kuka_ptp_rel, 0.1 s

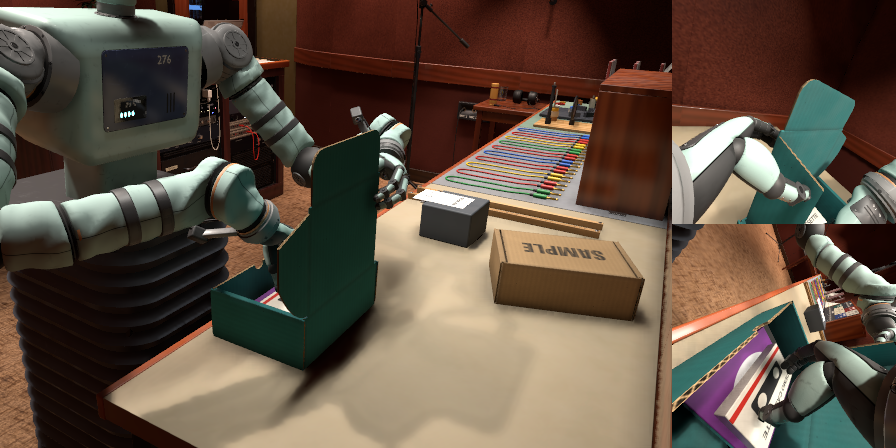R joints 49 47 -53 114 75 -62 -11, 454 -58 879, 37 1 -93, 2 100 2, 56, tips 11 6 105, 16 74 105, 4 75 105. L joints 34 23 -14 102 92 -63 52, 513 25 1012, -20 -91 -37, -96 25 -10, 56, tips 10 -4 104, 18 -72 106, 4 -71 105. Torso joints 254. Base. Camera 872 -694 1278, -46 81 -36, 86 50 4

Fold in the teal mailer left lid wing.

R: GRIP(59.3)
L: PTP_REL {A1 0.26, A2 -0.31, A3 -0.16, A4 -0.21, A5 -0.09, A6 0.21, A7 0.19}
L: GRIP(52.4)
L: SET_thumb({thumb_x -0.1, thumb_y 1.6, thumb_z -0.1})
L: SET_index({index_x 0.0, index_y 1.2, index_z 0.0})
L: SET_middle({middle_x 0.0, middle_y 1.5, middle_z 0.0})
